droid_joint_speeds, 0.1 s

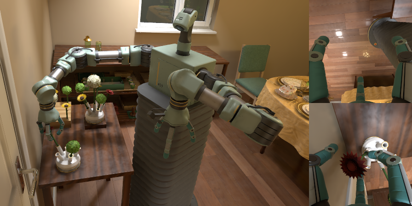R joints 87 36 -102 72 -112 91 73, 586 -261 164, -3 4 -100, -43 90 5, 63, tips 0 -63 147, 25 13 147, -25 13 147. L joints 102 62 -77 129 -118 131 -67, 354 282 378, 0 0 -100, 0 -100 0, 142, tips 0 82 147, 71 -41 147, -71 -41 147. Torso joints 442. Base. Camera 930 727 940, -62 -60 -50, -73 67 10

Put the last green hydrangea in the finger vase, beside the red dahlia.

[0.07, 0.04, -0.01, 0.05, 0.01, 0.07, -0.02, 0.24, 0.000, -0.011, 0.002, 0.000, 0.000, 0.000, 0.000, 0.000, 0.000, 0.00, 0.00, 0.00, 0.00, 0.00, 0.00, 0.00, 0.00, 0.000, 0.000, 0.000, 0.000, 0.000, 0.000, 0.000, 0.000, 0.000, 0.000, 0.000, 0.000, 0.00]
